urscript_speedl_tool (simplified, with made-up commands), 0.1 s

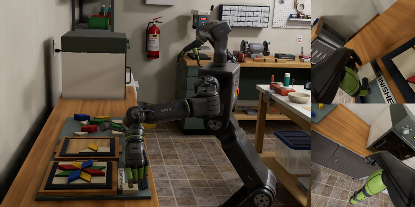R 209 354 2303, 1 100 0, -100 1 6, 96, tips 15 -12 123, 21 106 124, 4 106 125, -13 107 122, -28 104 102. L -59 580 1167, 1 100 -1, -11 1 99, 22, tips 16 -21 106, 17 -72 108, 6 -44 74, -10 -40 66, -21 -39 60. Base. Camera 615, 1 25 97, 100 -4 0

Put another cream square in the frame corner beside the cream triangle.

right: speedl(in_tool([0.000, 0.000, 0.000, 0.00, 0.00, 0.00]), a=5)
right: rq_move(0)
right: set_thumb([0.000, 0.000, 0.000])
right: set_index([0.000, 0.000, 0.000])
right: set_middle([0.000, 0.000, 0.000])
right: set_ring([0.000, 0.000, 0.000])
right: set_little([0.000, 0.000, 0.000])
left: speedl(in_tool([0.000, 0.001, 0.019, 0.00, 0.00, 0.00]), a=5)
left: rq_move(172)
left: set_thumb([0.000, 0.000, 0.000])
left: set_index([0.000, 0.000, 0.000])
left: set_middle([0.000, 0.000, 0.000])
left: set_ring([0.000, 0.000, 0.000])
left: set_little([0.000, 0.000, 0.000])
set_base([0.000, 0.000, 0.00])
